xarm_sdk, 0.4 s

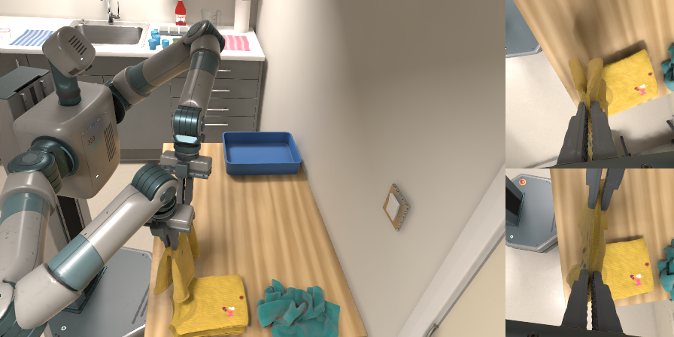R 464 -316 1063, -1 26 -97, 100 2 0, 6. L 458 -197 1063, 0 -26 -97, 100 2 0, 6. Base. Camera 704 -914 1798, -7 79 -61, 98 16 8
right.set_servo_cartesian([463.6, -315.6, 1063.1, -179.9, -15.2, 91.2])
right.set_gripper_position(41)
left.set_servo_cartesian([458.1, -197.1, 1062.9, -180.0, 14.8, 91.0])
left.set_gripper_position(41)
base.move(0.0, 0.0, 0.0)

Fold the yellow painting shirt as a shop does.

right.set_servo_cartesian([456.7, -359.8, 1061.4, -179.9, -15.1, 98.0])
right.set_gripper_position(34)
left.set_servo_cartesian([437.8, -241.8, 1060.6, -179.9, 15.0, 97.8])
left.set_gripper_position(37)
